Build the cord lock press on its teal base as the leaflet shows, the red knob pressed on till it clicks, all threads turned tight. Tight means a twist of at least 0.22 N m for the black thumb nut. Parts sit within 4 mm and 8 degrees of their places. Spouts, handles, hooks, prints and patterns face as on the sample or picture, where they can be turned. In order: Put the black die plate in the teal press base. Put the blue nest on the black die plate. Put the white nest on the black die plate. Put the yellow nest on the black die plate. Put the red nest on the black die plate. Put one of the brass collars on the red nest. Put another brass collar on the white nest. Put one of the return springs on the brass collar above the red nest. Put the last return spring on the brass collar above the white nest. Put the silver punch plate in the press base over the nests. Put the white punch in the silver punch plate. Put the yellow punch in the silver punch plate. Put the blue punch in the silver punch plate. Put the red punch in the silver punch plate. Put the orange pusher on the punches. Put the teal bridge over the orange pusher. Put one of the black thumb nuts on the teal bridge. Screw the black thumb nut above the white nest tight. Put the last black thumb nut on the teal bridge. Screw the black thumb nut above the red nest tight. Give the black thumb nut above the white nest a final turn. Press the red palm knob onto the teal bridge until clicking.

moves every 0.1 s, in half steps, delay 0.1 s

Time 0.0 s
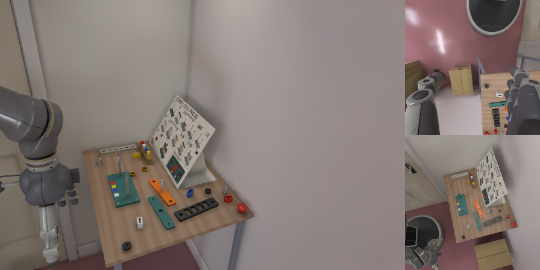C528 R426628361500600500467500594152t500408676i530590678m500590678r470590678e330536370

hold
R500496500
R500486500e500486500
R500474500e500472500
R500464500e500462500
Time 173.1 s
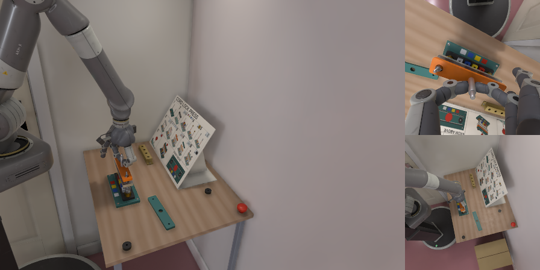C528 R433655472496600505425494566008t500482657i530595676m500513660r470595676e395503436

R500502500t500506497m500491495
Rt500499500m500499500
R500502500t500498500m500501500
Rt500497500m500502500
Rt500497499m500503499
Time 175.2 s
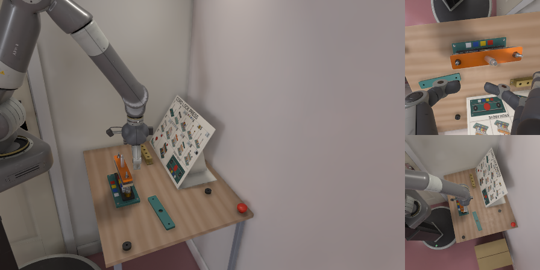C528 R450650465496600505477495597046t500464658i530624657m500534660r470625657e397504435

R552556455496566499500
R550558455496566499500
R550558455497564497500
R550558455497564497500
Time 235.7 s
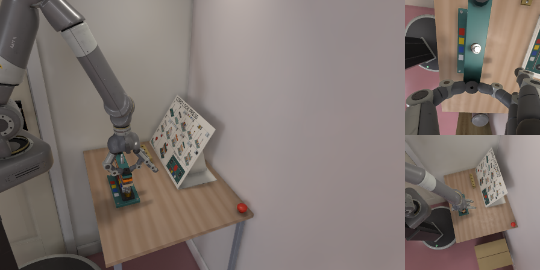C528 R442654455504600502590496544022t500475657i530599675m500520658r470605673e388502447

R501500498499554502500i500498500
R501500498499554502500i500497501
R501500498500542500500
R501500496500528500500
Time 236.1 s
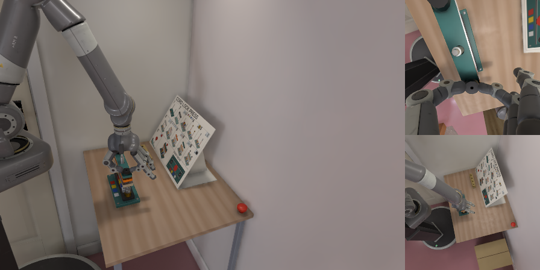C528 R443654455504600500600496506022t500475657i530596675m500521659r470601674e387502450

R500500500500488500500
hold
hold
hold
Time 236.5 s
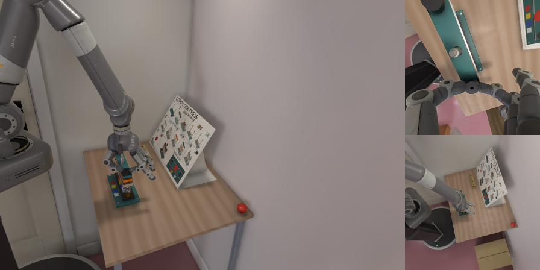C528 R443654455504600501600496505022t500476657i530595676m500520659r470601674e386502450

R501500498
R501500498499498502500t500509496m500486493r500503498
R501498498499496502500t500501500m500499500r500501500
Rt500498500m500501500
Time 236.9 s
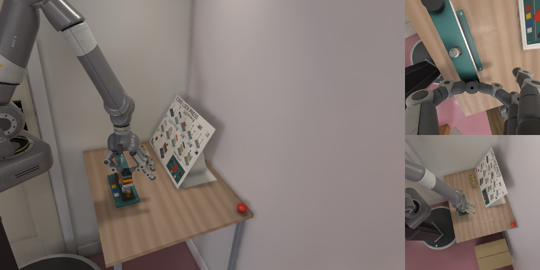C528 R442654455504600500600496506022t500475657i530595676m500521659r470601675e386502450

Rt500497500m500502500
Rt500496500m500503500
R500500500t500493501i500508496m500507500r500507496
Rt500494500i500519490m500507500r500513491
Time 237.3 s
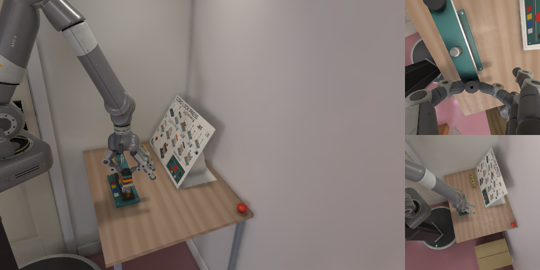C528 R443654455503600500600497507028t500472658i530595676m500523659r470602674e386502450

Rt500497500i500520488r500511492
Ri500516489r500510493
R500494500i500506495r500512490
R500486500i500507495r500510492
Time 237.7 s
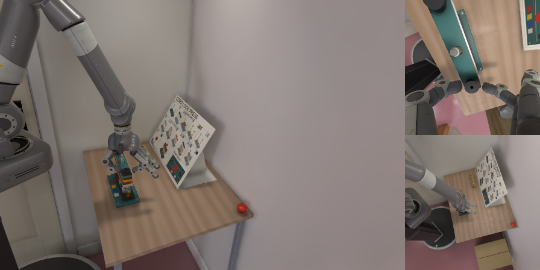C528 R443654455503600500600497507039t500467658i530614666m500530660r470614666e386502450

R500478500
R498476499
R500482500i500506494r500503497
R500492500i500505495
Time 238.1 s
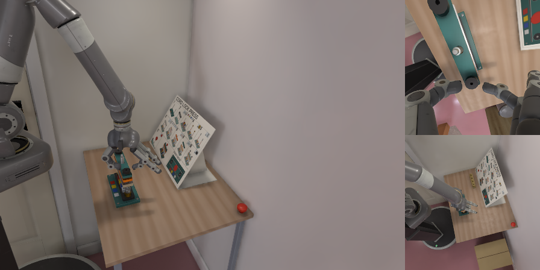C528 R443650455504600500600496507039t500467658i530619662m500530660r470623658e383500448

hold
Rr500503497
Rr500504496
Rt500498503m500502503
Rt500487512m500515513
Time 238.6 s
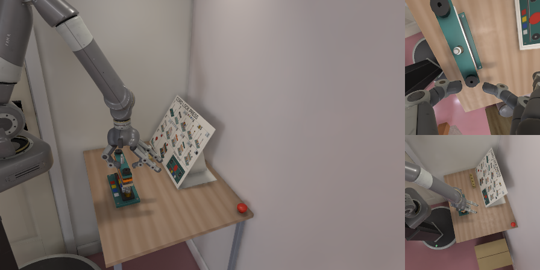C528 R443649455503600500600497507039t500467658i530624657m500530660r470622660e382500447

Rt500467520m500537520
Rt500449516m500545515
Rt500454507m500538506
Rt500474500m500526499
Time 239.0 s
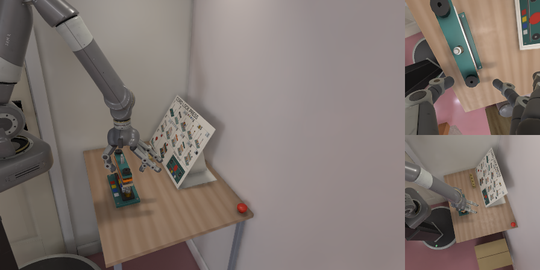C528 R443649455503600500600497507104t500438678i530624657m500565679r470622660e382500447

Rt500487497
Rt500495498
hold
R501500496500496500500t500507499m500491500r500503497
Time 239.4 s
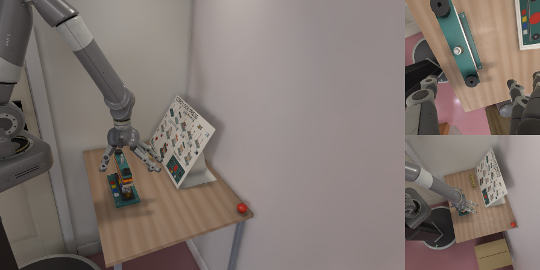C528 R443649455503600500600497507152t500409677i530624657m500591678r470622660e382500447

R504498489500490500500t500511500m500488500
R509496478501482498500t500510499m500490499
R520494464501470498500t500509499m500490499
R542496461501458498500t500507499m500489499
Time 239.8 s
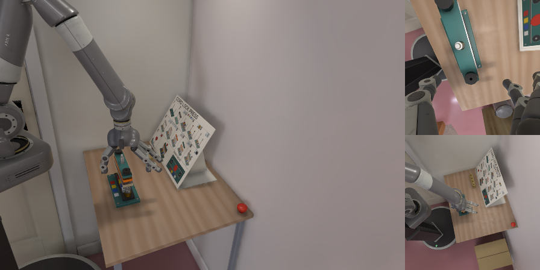C528 R444649453504600501599496515137t500418677i530624657m500579679r470621660e382500446

R570504463501448496500t500507500m500488500
R596514473502444494500t500506500m500488500
R612520485502442492500t500507500m500487500
R616522490502442492500t500507500m500488500
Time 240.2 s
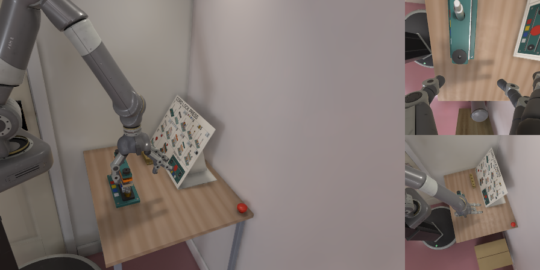C528 R458649445506600503586493550116t500426676i530624657m500565678r470621660e393503443

R617524495501444490500t500508499m500488500
R618524497502446488500t500509499m500488500
R620524500502446488500t500509500m500488500
R620524498500446487500t500509500m500488500
